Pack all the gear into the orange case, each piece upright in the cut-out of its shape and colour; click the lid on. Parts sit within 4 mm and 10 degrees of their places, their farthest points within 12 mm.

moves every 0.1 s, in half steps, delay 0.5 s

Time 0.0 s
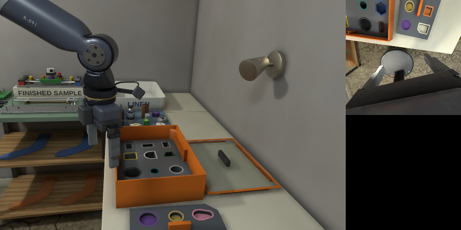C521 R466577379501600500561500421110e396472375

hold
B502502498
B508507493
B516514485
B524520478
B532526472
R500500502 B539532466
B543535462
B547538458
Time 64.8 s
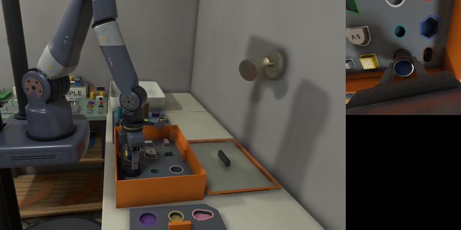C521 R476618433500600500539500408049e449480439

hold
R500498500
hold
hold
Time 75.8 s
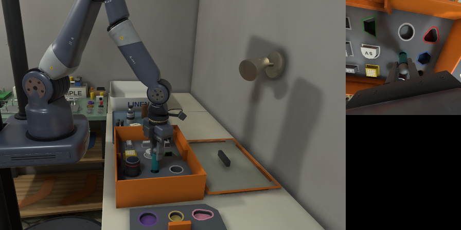C521 R495612438500600500561500421025e453481443

R498508501
R500508500
R500508500
R500508500
R498510500
R498510500
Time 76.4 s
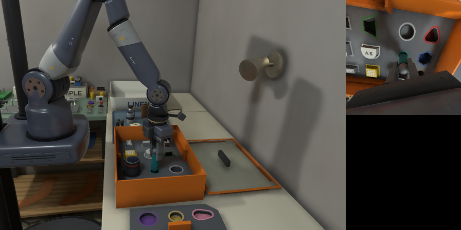C521 R495613438500600500561500421025e453482443

R498508500
R498508500
R500508500
R500508500
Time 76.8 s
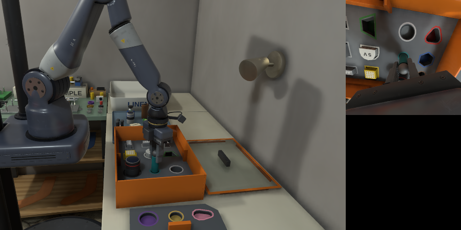C521 R495615438500600500561500421025e455483443

R498508500
R498510500
R498510500
R500508500
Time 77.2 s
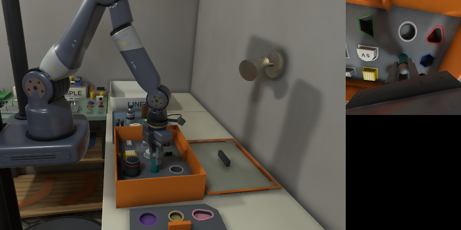C521 R495617438500600500561500421025e456484443

R500506500
R498506500
hold
hold
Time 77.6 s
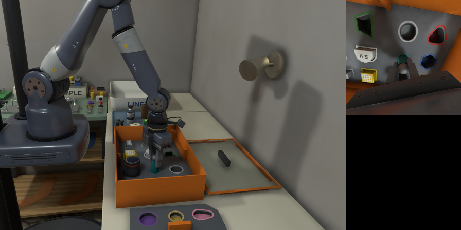C521 R495620438500600500561500421025e458485443

hold
R500500500500500500511
hold
hold
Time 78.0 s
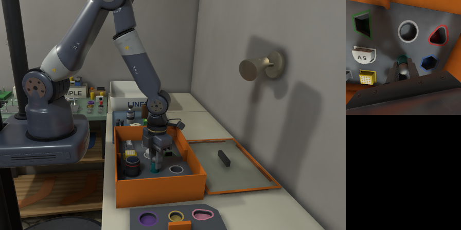C521 R495621438500600500561500421025e460487442

hold
R499490498
R499476498
R498458501
R496442507
